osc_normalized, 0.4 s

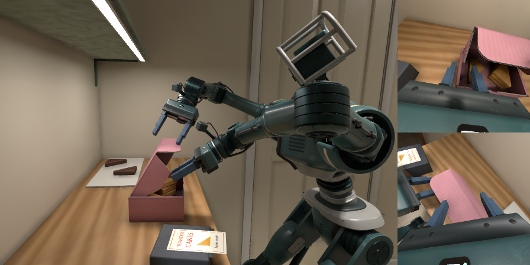R 540 2 1082, 48 45 -76, 85 -44 28, 75. L 515 114 991, 84 -8 -54, -10 -100 -1, 34. Base. Camera 551 817 1224, -13 -98 -16, -99 13 2

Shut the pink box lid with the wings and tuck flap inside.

[-0.022, 0.004, -0.043, 0.000, 0.000, 0.000, -0.37, -0.073, 0.307, 0.014, -0.122, 0.354, -0.084, 0.99, 0.000, 0.000, 0.000]
